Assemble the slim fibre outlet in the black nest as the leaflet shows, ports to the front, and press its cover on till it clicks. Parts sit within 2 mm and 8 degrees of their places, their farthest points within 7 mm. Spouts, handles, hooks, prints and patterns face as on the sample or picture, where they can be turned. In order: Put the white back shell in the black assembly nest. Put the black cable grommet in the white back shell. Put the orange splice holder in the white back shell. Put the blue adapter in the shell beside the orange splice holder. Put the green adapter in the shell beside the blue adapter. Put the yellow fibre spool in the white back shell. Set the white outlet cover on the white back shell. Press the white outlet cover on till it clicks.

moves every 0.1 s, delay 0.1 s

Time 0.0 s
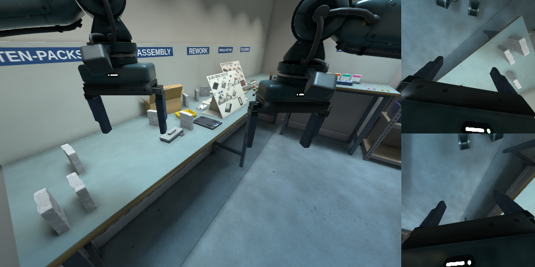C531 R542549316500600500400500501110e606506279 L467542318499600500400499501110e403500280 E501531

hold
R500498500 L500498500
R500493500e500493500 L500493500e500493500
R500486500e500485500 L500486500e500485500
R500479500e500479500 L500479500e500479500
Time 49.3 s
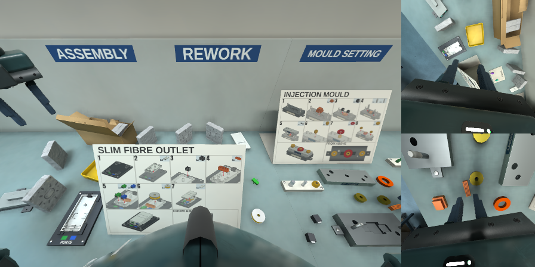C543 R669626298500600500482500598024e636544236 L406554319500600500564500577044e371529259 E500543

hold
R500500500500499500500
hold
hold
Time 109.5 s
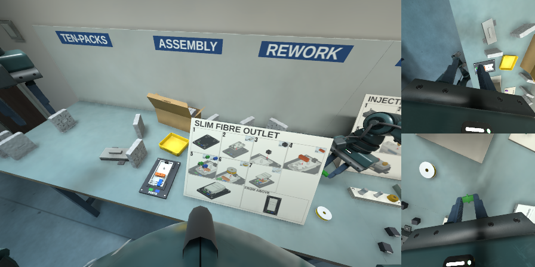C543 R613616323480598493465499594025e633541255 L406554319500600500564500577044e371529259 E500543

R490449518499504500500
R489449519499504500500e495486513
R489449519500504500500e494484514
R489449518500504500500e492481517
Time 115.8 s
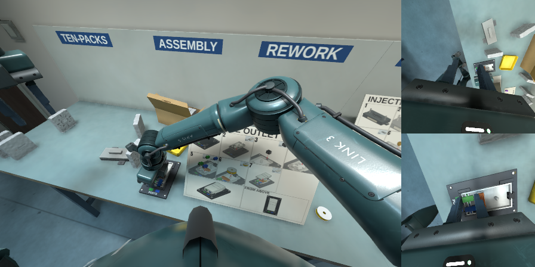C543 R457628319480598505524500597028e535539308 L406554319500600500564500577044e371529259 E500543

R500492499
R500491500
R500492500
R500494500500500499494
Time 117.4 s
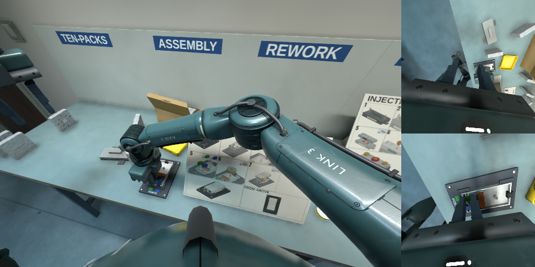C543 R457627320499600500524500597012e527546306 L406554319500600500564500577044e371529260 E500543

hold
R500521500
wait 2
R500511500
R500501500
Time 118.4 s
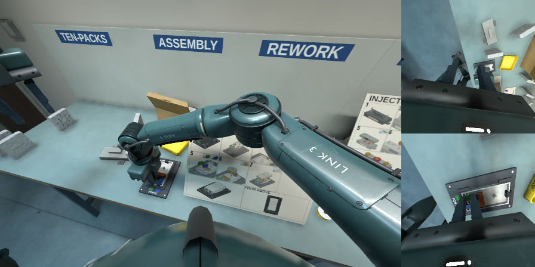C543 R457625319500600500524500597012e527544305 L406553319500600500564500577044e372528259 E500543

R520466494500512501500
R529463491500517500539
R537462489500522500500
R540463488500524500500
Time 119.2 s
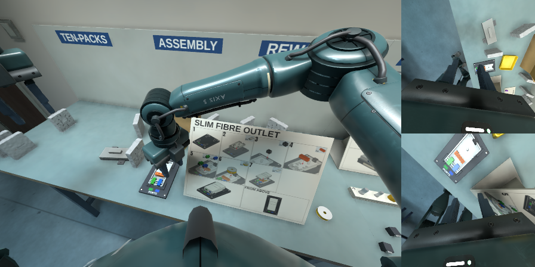C543 R482596311499600501569500572048e556520309 L406554319500600500564500577044e372528259 E500543

R543466487499525499500
R544469488499526500500
R547477489500526500500
R550485490500525499500
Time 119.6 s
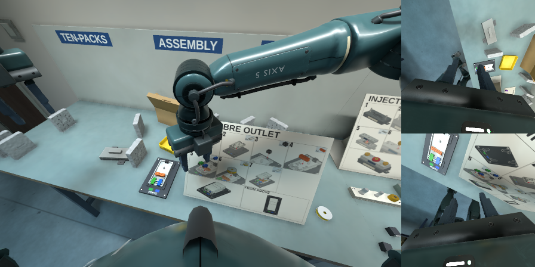C543 R500582306499600500590500543051e574510303 L406554319500600500564500577044e372528259 E500543

R553494491499525499500e550492476
R555500492499526500500e552498473
R556503493499526500500e553504469
R557504493499525500500e552510464
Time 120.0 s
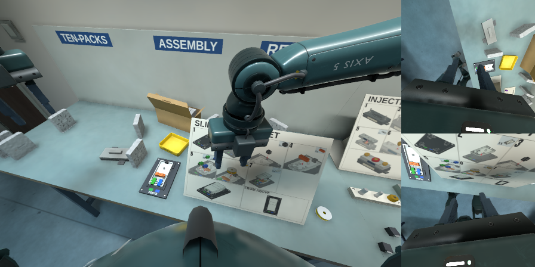C543 R522578302500600500600500507051e596507293 L406554319500600500564500577044e371529259 E500543

R556504493500525499500
R556504493500525499500
R556504493500525499500
R557504494500525500500
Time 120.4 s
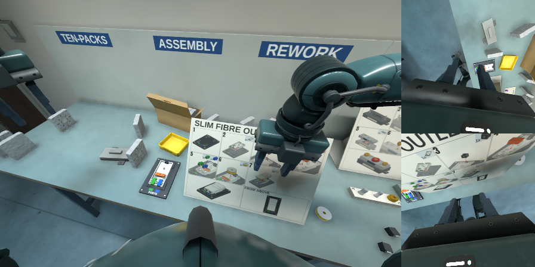C543 R546580300500600500596501471051e617513277 L406554319500600500564500577044e371529259 E500543

R557504494500525500500
R557504493499525499500
R557503493499525499500
R557503494500525499500
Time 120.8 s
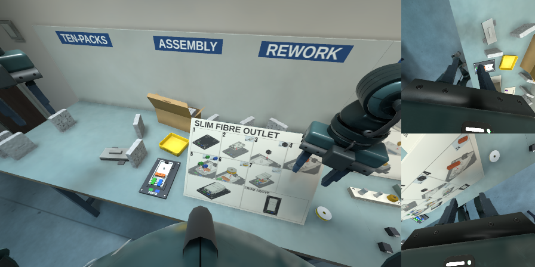C543 R569581297499600500579501438051e632528255 L406554319500600500564500577044e371529259 E500543

R556505494500525499500
R554507494499526499500
R546513495499526499500
R536522496500525499500
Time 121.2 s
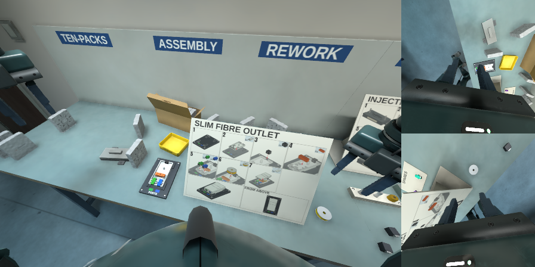C543 R592583294499600500551501414051e636544234 L406554319500600500564500577044e371529259 E500543

R522534497500525499500
R509544498499525500500
R500550500499524500500
R496551500500522499500
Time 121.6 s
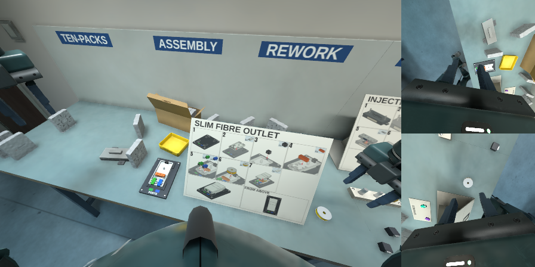C543 R602597292499600500517500401051e635550225 L406554319500600500564500577044e371529259 E500543

R496545500501517499500e502490504
R497536500501512500500e502488507
R498524500500507500500
R499514500
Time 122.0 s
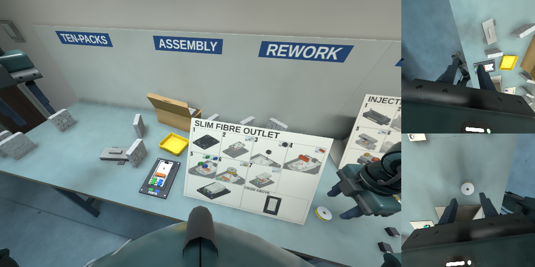C543 R600616292500600500491500400051e636546227 L406554319500600500564500577044e371529259 E500543

hold
R500502500
hold
hold
hold
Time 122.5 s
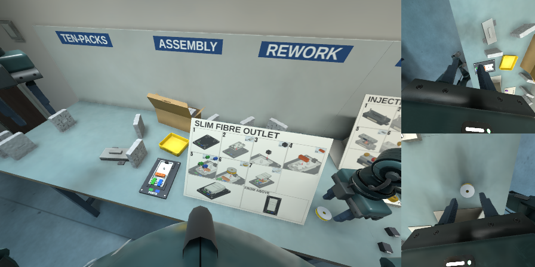C543 R600620292500600500489500401051e636546229 L406554319500600500564500577044e371529259 E500543

R501503500
R502508500
R502514500
R501518500
R501519501
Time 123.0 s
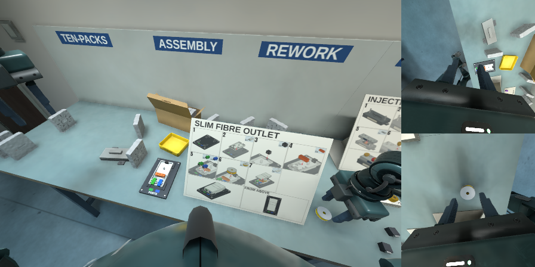C543 R601623292500600500489500401051e636545229 L406554319500600500564500577044e371529259 E500543

R501517501
R500513500
R500508500
hold
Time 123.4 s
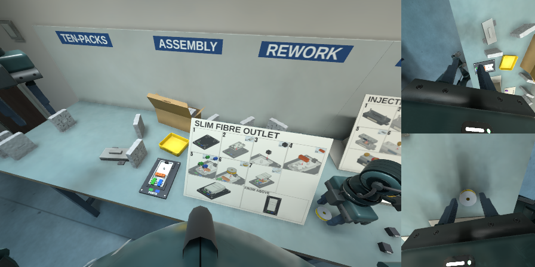C543 R601630292500600500489500401051e636545233 L406554319500600500564500577044e371529259 E500543

hold
hold
R500500500500500500497
hold
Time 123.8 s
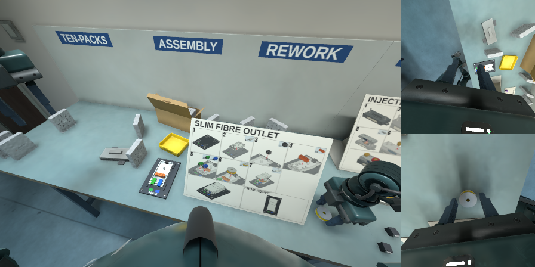C543 R601631292500600500489500401050e636545233 L406554319500600500564500577044e371529259 E500543

R500500500500500500497
hold
R500500500500500500497
hold
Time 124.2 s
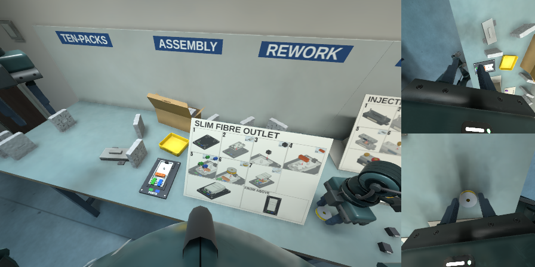C543 R601631292500600500489500401042e636545233 L406554319500600500564500577044e371529259 E500543

R500500500500500500497
hold
R500500500500500500497
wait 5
R500495500
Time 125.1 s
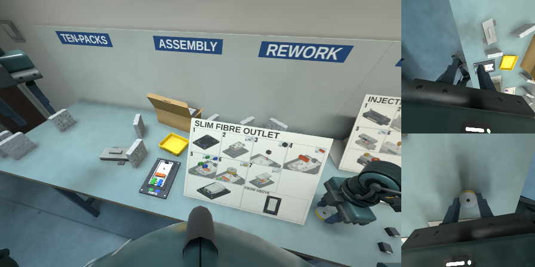C543 R601631292500600500489500401038e636545233 L406554319500600500564500577044e371529259 E500543

R499489500
R499478501500499500500
R499468502500498500500
R497458504500495500500
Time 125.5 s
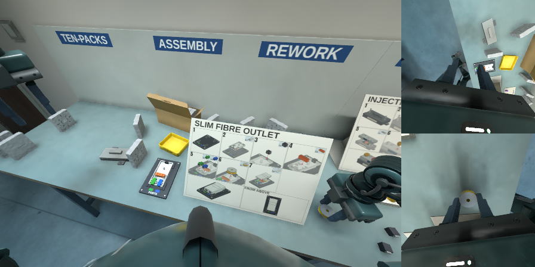C543 R601624293500600500490500401038e636545231 L406554319500600500564500577044e371529259 E500543

R496452506500493500500
R494447508500491500500
R493446509500490500500
R493445510500489500500
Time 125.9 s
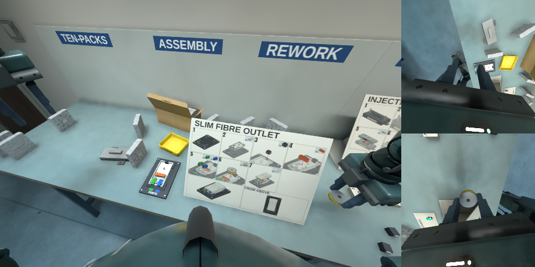C543 R599603295500600501500501400038e636545229 L406554319500600500564500577044e371529259 E500543

R493446510499489500500
R490449510499489500500
R485454510500488500500
R476464511500488500500
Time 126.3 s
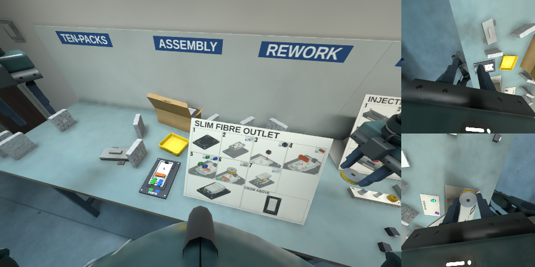C543 R595581300500600500516500401038e636541236 L406554319500600500564500577044e371529259 E500543

R467474511500489500500
R457486511500489500500
R449494511500489500500
R446498511500489500500
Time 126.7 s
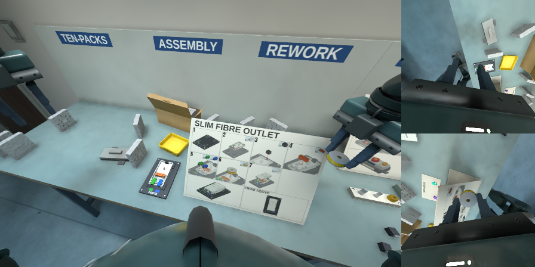C543 R580572304500600500533500405038e634534251 L406554319500600500564500577044e371529259 E500543

R445499512500489500500
R445499512500489501500e472479548
R445499512500490501500
R446498511500490500500
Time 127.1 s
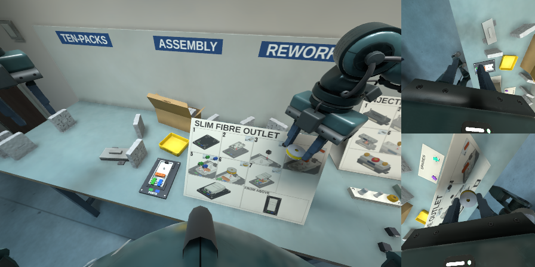C543 R557571309500600500547500412038e625526272 L406554319500600500564500577044e371529259 E500543

R445498511500489500500
R445499511500489501500
R445499512500489501500
R445498512500489501500
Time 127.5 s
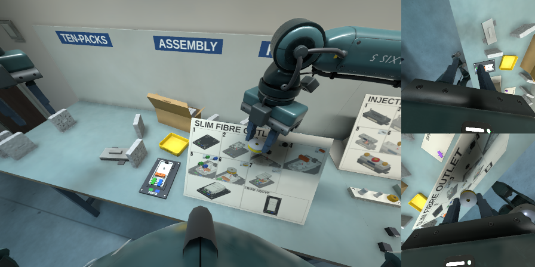C543 R533571313500600500560499420038e608520290 L406554319500600500564500577044e371529259 E500543

R445498511501489501500e451492527
R445499511501489500500e449492523
R446499512500489500500e448495519
R446499512500489500500
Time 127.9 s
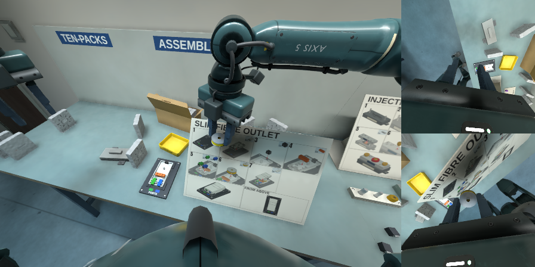C543 R510570318501600500573500431038e587517302 L406554319500600500564500577044e371529259 E500543

R447501512500489501500
R451507512501489501500
R457516512501489501500
R465528513500489500500
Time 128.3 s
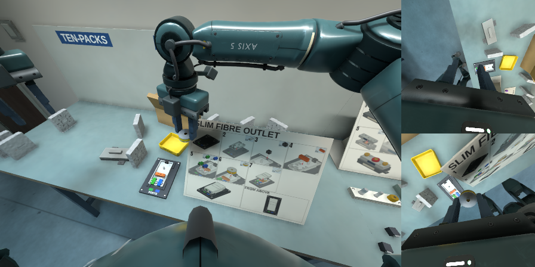C543 R488572323500600500583500444038e565517308 L406554319500600500564500577044e371529259 E500543

R471538514500489500500
R476546515501489501500
R479549515501489501500
R480551515501489500500
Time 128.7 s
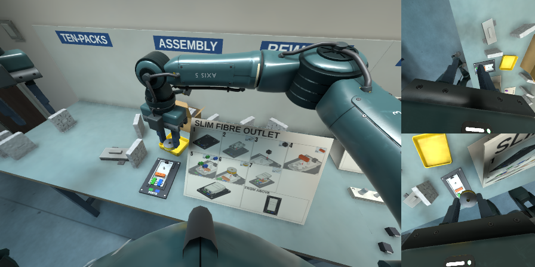C543 R476588328500600500591500458038e551526310 L406554319500600500564500577044e371529259 E500543

R480551515500489500500
R482549513500490500500
R485546511501492500500
R490540509501495501500
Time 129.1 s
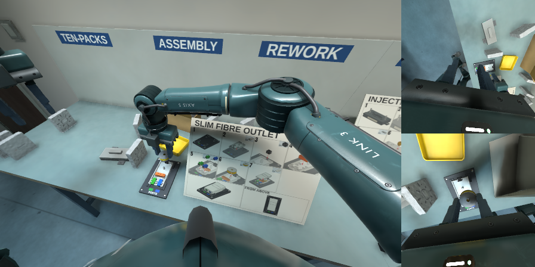C543 R468609333500600499596500472038e539539309 L406554319500600500564500577044e371529259 E500543

R495533506501497501500
R499522503
R500513501500499500500
R500505501
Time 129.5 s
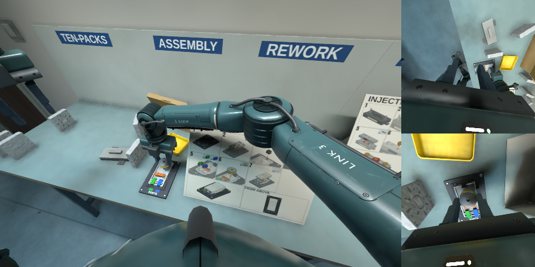C543 R465621335500600500597500476038e534548308 L406554319500600500564500577044e371529259 E500543

hold
hold
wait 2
R498503499501500500500
R496506497
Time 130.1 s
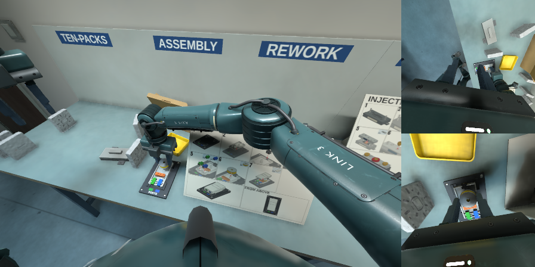C543 R465621335500600500597500476038e533549307 L406554319500600500564500577044e371529259 E500543

R497507496
R499505498
R499504499
R499503499
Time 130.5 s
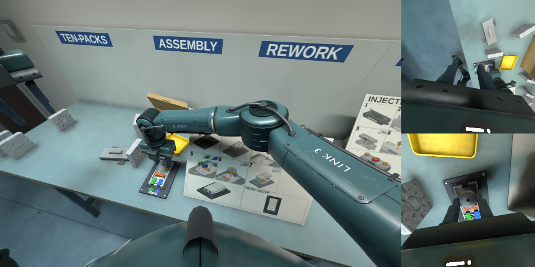C543 R464624334500600500597500476038e532550307 L406554319500600500564500577044e371529259 E500543

R499505499
R500506500
R500507501
R500507501
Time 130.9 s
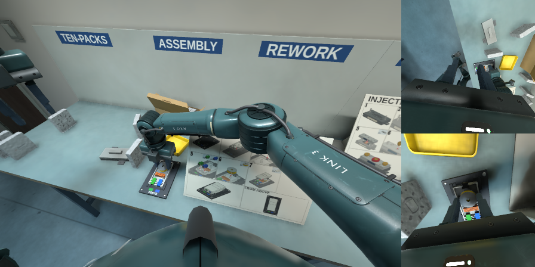C543 R464626334500600500597500476038e532551307 L406554319500600500564500577044e371529259 E500543

hold
hold
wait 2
R501500501500500500509
hold
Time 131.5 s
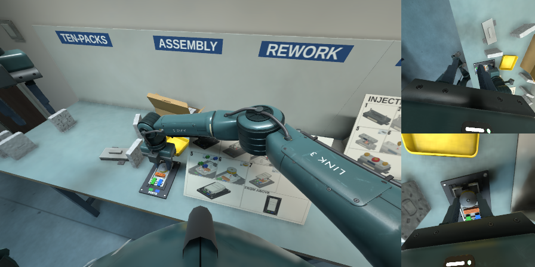C543 R464628334500600500597500477038e531552306 L406554319500600500564500577044e371529259 E500543

hold
hold
hold
R500496500
R500489500
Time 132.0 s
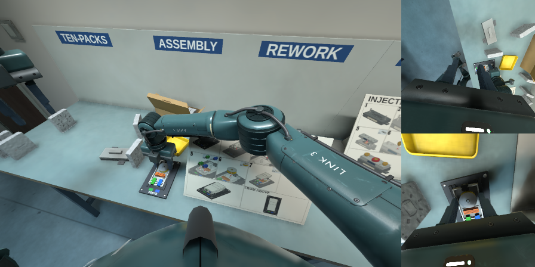C543 R464628334500600500597500477047e532552306 L406554319500600500564500577044e371529259 E500543

R501479500500498500500
R502470500500494500500
R505461501500488499500
R508455502500482499520
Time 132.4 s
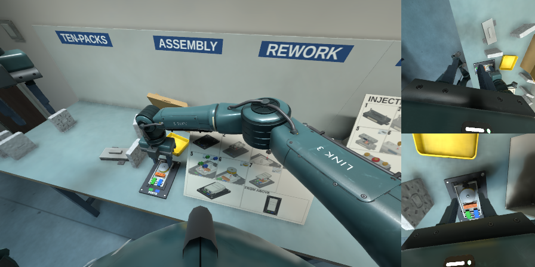C543 R464620334500600501598501480047e533547308 L406554319500600500564500577044e371529259 E500543

R511452503500475500500
R514451503500470500500
R515450504500468500500
R515451504499468500500
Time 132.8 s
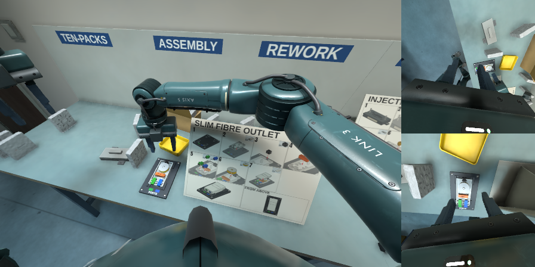C543 R469600335500600501599500514066e540536309 L406554319500600500564500577044e371529259 E500543

R513456503499471499500
R511462502500475499500
R508473502500482500500
R506483502500488500500
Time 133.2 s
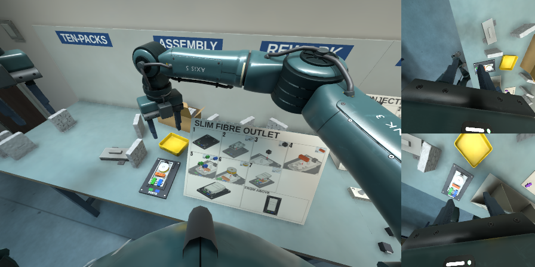C543 R474581337500600501585499553067e545527309 L406554319500600500564500577044e371529259 E500543

R503493501
R500497500500498500500
hold
hold
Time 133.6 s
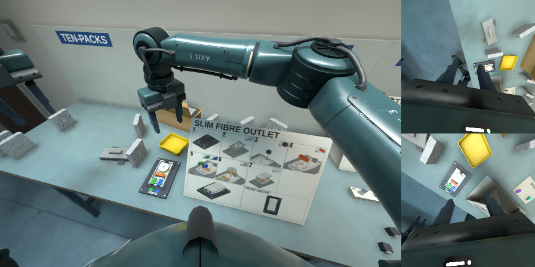C543 R476576337500600501578500562067e546525309 L406554319500600500564500577044e371529259 E500543

B500500501
B501496508
B501488520
B502480533
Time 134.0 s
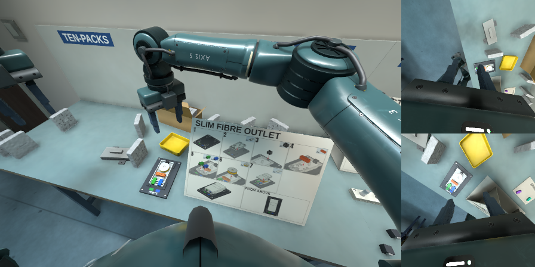C543 R476576337500600501578500562067e547525309 L406554319500600500564500577044e371529260 E500543

B503474544
R501500500 B504470552
B504468555
B504469553
